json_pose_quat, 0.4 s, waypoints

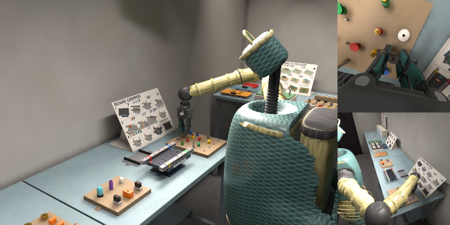R 667 -431 43, 0 0 -100, 100 0 0, 24. Base. Camera -265 1153 783, 52 -79 -32, -83 -55 0
{"arm": {"position": [0.667, -0.431, 0.043], "rotation": [0.000, -0.708, -0.706, 0.000], "gripper": 0.024}, "base": [0.000, 0.000, 0.000]}

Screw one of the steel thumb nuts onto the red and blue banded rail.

{"arm": {"position": [0.658, -0.372, 0.084], "rotation": [-0.002, -0.614, -0.789, -0.001], "gripper": 0.000}}
